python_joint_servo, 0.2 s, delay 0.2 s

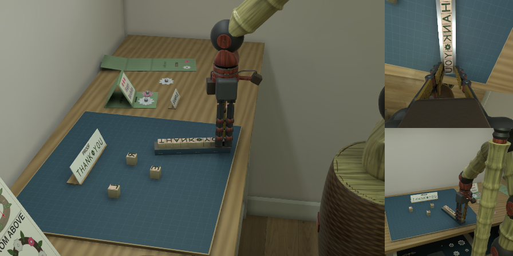R joints 4 -5 33 108 0 43 -18, 474 -32 50, 1 0 -100, 24 -97 0, 32. Torso joints 120. Base. Camera 331 1352 811, 14 -87 -47, -99 -16 1
arm.servo_j([0.075, -0.079, 0.577, 1.888, 0.003, 0.744, -0.320])
arm.gripper.move(0.032)
torso.move(0.120)
base.move(0.000, 0.000, 0.000)

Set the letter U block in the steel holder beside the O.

arm.servo_j([0.074, -0.102, 0.551, 1.886, 0.001, 0.796, -0.318])
arm.gripper.move(0.072)
